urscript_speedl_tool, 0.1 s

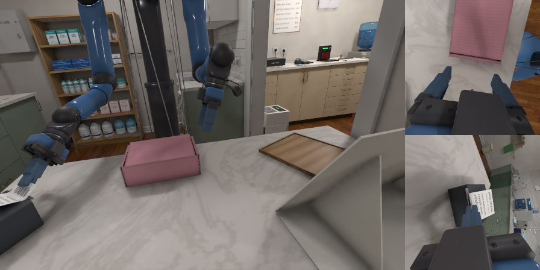R -470 285 418, -7 47 -88, -21 -87 -44, 0. L -12 242 621, -31 93 -20, -16 15 97, 88. Base. Camera 378, -3 41 91, 100 8 0

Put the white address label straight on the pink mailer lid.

speedl(in_tool([0.018, 0.094, -0.055, 0.00, 0.00, 0.00]), a=5) # right
rq_move(255) # right
speedl(in_tool([0.000, 0.000, 0.000, 0.00, 0.00, 0.00]), a=5) # left
rq_move(16) # left
set_base([0.000, 0.000, 0.00])
